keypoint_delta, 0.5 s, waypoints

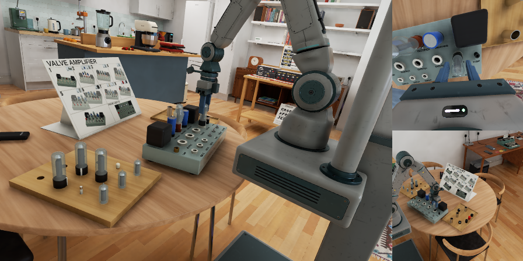R 66 262 945, 0 100 0, 43 0 90, 40. Base. Camera 1128, 5 35 93, 99 -13 0

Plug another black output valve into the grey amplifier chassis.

R472429462505500490498500507 B500500500
